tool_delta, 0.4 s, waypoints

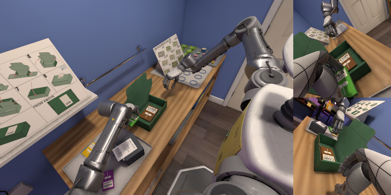R 138 640 765, -19 98 -8, -90 -21 -38, 27, tips 15 29 134, 25 72 136, 7 73 135, -11 72 131. L -116 634 476, -1 100 4, -55 3 -84, 81, tips 11 -4 134, 24 -102 138, 6 -100 136, -11 -100 131. Base. Camera 762, -4 69 72, 100 5 0

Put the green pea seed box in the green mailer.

R501501499500500500499t500500500i501500500m500501500r500500500 L507402506501500500485t497484500i500500500m500508499r500502500 B500500500
